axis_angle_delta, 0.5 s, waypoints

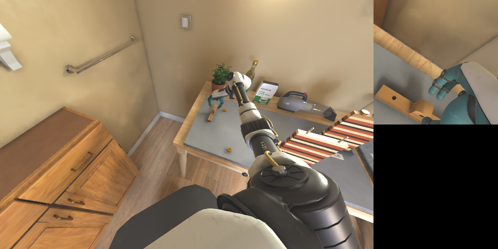R 530 -512 103, 0 0 -100, 81 58 0, 35, tips 15 22 124, 24 72 125, 6 72 125, -10 40 66, -21 39 59. Base. Head -29 49. Camera 79 -43 666, 55 -31 -78, -48 -88 2

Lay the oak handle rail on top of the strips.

position: 0.3 0.1 -4.4; rotation: 0.01 0.43 -0.90 0.1; gripper: 2.8; thumb: 0.0 0.2 0.0; index: 0.0 -0.1 0.0; middle: 0.0 -0.1 0.0; ring: 0.0 0.0 0.0; little: 0.0 0.0 0.0
base: 0.0 0.0 0.0
